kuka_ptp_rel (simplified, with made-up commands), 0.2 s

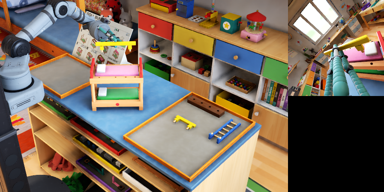R joints -54 52 58 76 -123 124 92, 546 -147 318, -20 -98 0, -98 20 -1, 22. Torso joints 736. Base. Camera -575 -1394 1106, 61 57 -55, 69 -73 1

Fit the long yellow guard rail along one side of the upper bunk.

PTP_REL {A1 0.02, A2 0.10, A3 -0.04, A4 0.04, A5 0.07, A6 -0.18, A7 0.10}
GRIP(18.4)
